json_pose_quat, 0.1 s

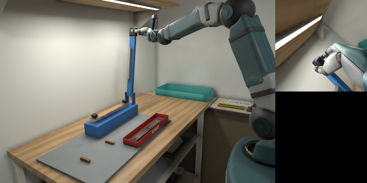R 719 -301 473, 98 17 11, 18 -98 -2, 11, tips 15 28 123, 15 65 125, 7 44 64. Base. Camera 100 649 435, 52 -81 -26, -85 -53 -4
{"arm": {"position": [0.719, -0.301, 0.473], "rotation": [0.074, -0.665, -0.051, -0.741], "gripper": 0.011, "thumb": [0.015, 0.028, 0.123], "index": [0.015, 0.065, 0.125], "middle": [0.007, 0.044, 0.064]}, "base": [0.000, 0.000, 0.000]}

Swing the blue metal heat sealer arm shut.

{"arm": {"position": [0.720, -0.241, 0.478], "rotation": [0.055, -0.691, -0.117, -0.711], "gripper": 0.000, "thumb": [0.016, 0.040, 0.120], "index": [0.017, 0.053, 0.121], "middle": [0.007, 0.045, 0.063]}}
